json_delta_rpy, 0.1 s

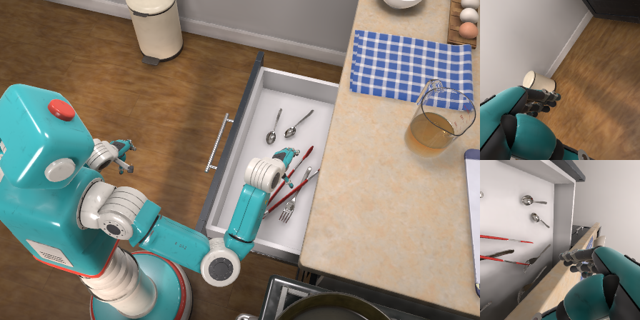R 292 -447 936, 13 -55 -83, 97 25 -2, 63, tips 9 -9 81, 14 70 82, 3 71 83, -8 70 80, -18 68 68. L 254 -16 827, -5 0 -100, -100 0 5, 63, tips 10 8 81, 14 -69 82, 3 -70 83, -8 -70 80, -19 -69 68. Camera -179 -458 1843, 45 13 -88, 28 -96 0

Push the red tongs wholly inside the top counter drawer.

{"right": {"position": {"x": 2.7, "y": 0.8, "z": -2.3}, "rotation": {"roll": 3.7, "pitch": 1.1, "yaw": -4.6}, "middle": {"middle_x": 0.1, "middle_y": -1.1, "middle_z": 0.1}}}
